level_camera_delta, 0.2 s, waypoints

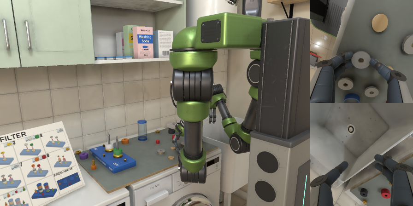R 358 420 1457, 1 97 24, -7 24 -97, 62, tips 0 -40 146, 12 39 147, -12 39 147. L 139 514 1166, 0 100 0, -85 0 53, 35, tips 0 26 145, 12 -27 147, -12 -26 147. Base. Camera 546, -1 21 98, 100 3 0

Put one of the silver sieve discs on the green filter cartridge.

R500500500500500500501t500499500i500500500m500500500 L480479495500500500484t500478492i500517495m500518495 B500500500
